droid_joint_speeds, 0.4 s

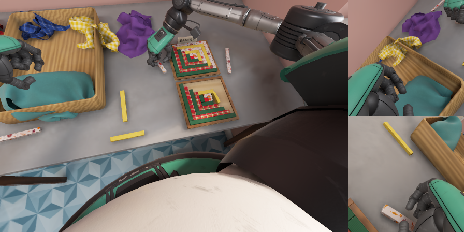R joints 67 49 -73 78 108 -68 -76, 509 -203 18, -1 -2 -100, -6 100 -2, 10, tips 17 29 107, 18 64 107, 6 44 74, -10 41 66, -22 39 59. L joints 73 66 -67 124 68 -61 25, 468 153 173, 0 -1 -100, -83 56 -1, 9, tips 18 -29 107, 18 -64 108, 7 -43 74, -10 -41 66, -21 -39 60. Torso joints 245. Base. Head -27 61. Camera 108 -30 493, 32 -23 -92, -46 -89 6

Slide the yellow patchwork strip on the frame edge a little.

[-0.01, 0.22, 0.04, 0.28, 0.01, 0.01, 0.12, 0.90, 0.000, 0.000, 0.000, 0.000, 0.000, 0.000, 0.000, 0.000, 0.000, 0.000, 0.000, 0.000, 0.000, 0.000, 0.000, 0.00, 0.00, 0.00, 0.01, 0.00, 0.00, 0.01, 0.90, 0.000, 0.000, 0.000, 0.000, 0.000, 0.000, 0.000, 0.000, 0.000, 0.000, 0.000, 0.000, 0.000, 0.000, 0.000, 0.000, 0.000, 0.000, 0.000, 0.00, 0.00]
